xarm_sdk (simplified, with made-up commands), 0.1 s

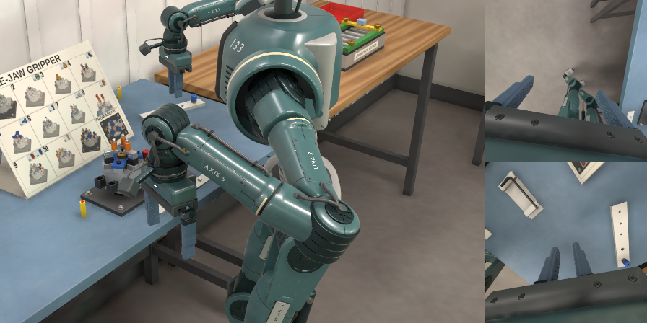R 292 -415 146, 1 0 -100, 53 -85 0, 24. L 232 420 238, -1 -1 -100, 58 -82 0, 110. Base. Camera 128 1432 945, -2 -87 -48, -100 0 3
right.set_servo_cartesian([291.6, -415.1, 146.3, 180.0, -0.4, 32.1])
right.set_gripper_position(183)
left.set_servo_cartesian([231.7, 419.7, 237.9, -179.9, 0.7, 35.2])
left.set_gripper_position(850)
base.move(0.0, 0.0, 0.0)

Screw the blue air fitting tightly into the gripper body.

right.set_servo_cartesian([280.2, -475.7, 145.3, 179.5, -0.3, 37.6])
left.set_servo_cartesian([231.6, 419.8, 238.0, -179.9, 0.7, 35.2])
base.move(-0.1, 0.0, 0.0)
